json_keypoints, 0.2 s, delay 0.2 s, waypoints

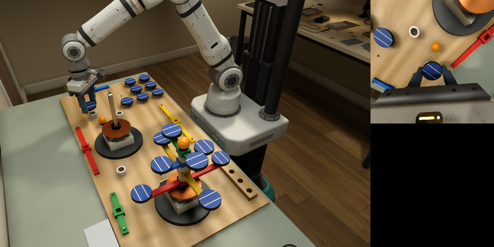R 591 -104 920, -1 0 -100, 71 71 -1, 48. Camera 708 792 1508, -39 -67 -63, -87 50 0
{"arm": {"points": [591.8, -103.4, 1040.3, 567.1, -127.5, 920.5, 615.1, -79.7, 920.1]}}

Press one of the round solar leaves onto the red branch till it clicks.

{"arm": {"points": [647.8, -67.4, 1034.3, 627.1, -87.8, 914.3, 668.4, -46.7, 914.3]}}
